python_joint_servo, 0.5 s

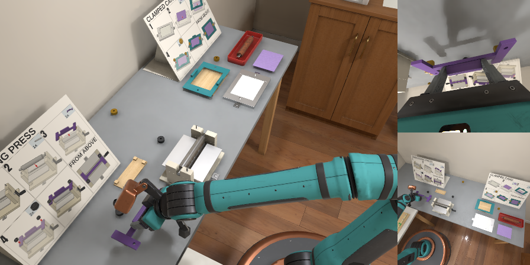R joints -22 -19 131 -26 33 39, 554 143 881, 64 0 -77, 0 100 0, 79. Camera 176 519 1795, 31 -59 -75, -89 -46 -1
arm.servo_j([-0.388, -0.327, 2.280, -0.452, 0.583, 0.688])
arm.gripper.move(0.079)

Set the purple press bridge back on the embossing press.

arm.servo_j([-0.175, -0.424, 2.166, -0.170, 0.720, 0.261])
arm.gripper.move(0.069)
